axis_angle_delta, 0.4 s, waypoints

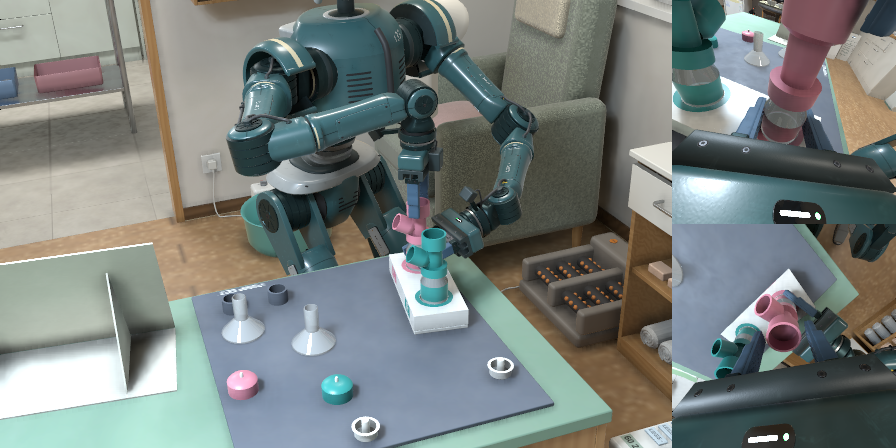R 408 -185 961, 0 0 -100, -48 88 0, 56. L 406 -192 850, -31 -91 -28, -95 32 0, 49. Base. Camera 1396 -1237 1673, -68 58 -46, 67 74 -6

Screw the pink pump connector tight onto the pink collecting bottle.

right gripper: 3.2
left position: 0.0 0.0 0.0; gripper: 4.5
base: 0.0 0.0 0.0
